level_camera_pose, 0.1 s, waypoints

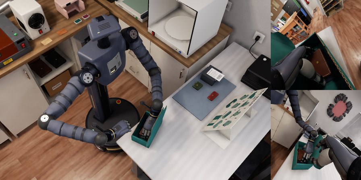R -78 1365 664, 31 91 28, 69 -42 59, 17, tips 15 24 125, 15 69 125, 6 43 75, -10 40 66, -22 39 59. L 61 1593 760, 0 100 0, 47 0 89, 96, tips 15 15 122, 21 -109 122, 4 -109 124, -13 -109 121, -27 -98 105. Base. Camera 2418, -1 82 57, 100 1 0
R480841416531591528569458559017t500500500i500500500m500500500r500500500l500500500 L515898440500600500547500589096t500500500i500500500m500500500r500500500l500500500 B500500500

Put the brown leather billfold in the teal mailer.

R481841416531591528568458560017t500500499l501500500 L515898440501600500547500589096t500510493i500492495m500489493r500492495l500489493
